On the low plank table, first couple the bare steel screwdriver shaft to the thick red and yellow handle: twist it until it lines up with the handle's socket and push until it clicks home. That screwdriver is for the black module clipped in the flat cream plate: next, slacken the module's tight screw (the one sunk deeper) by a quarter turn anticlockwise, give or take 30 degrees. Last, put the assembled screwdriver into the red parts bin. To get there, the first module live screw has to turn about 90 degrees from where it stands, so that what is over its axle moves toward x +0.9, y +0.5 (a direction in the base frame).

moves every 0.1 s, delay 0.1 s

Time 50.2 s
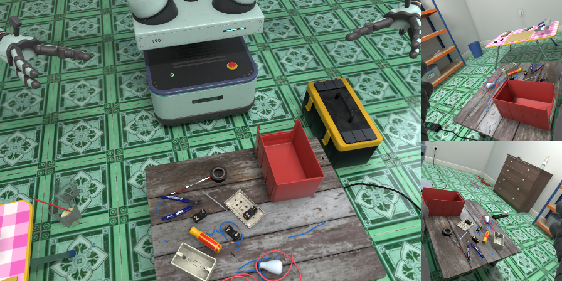C552 R401643424590507457461467414152t500408677i515590678m485590678e372574506 L623647453430507429433527569152t500592677i515409678m485409678e619587547

hold
R500503500 L500503500
R500510500e500509500 L500510500e500510500
R500518500e500518500 L500518500e500518500
R500522500e500522500 L500523500e500523500
R500521500e500522500 L500521500e500522500
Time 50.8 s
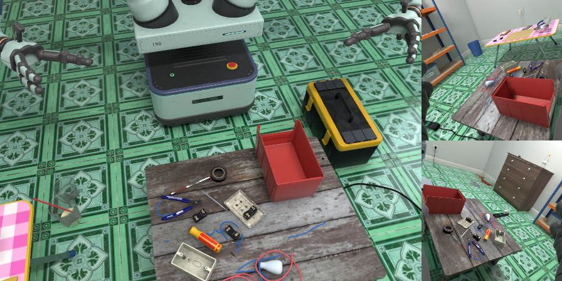C552 R401650424590507457461467414152t500408677i515590678m485590678e371580506 L623654453430507429433527569152t500592677i515409678m485409678e619594547

R500518500e501520501 L500518500e499520501
R500510500e501512501 L500510500e499512501
hold
hold
hold
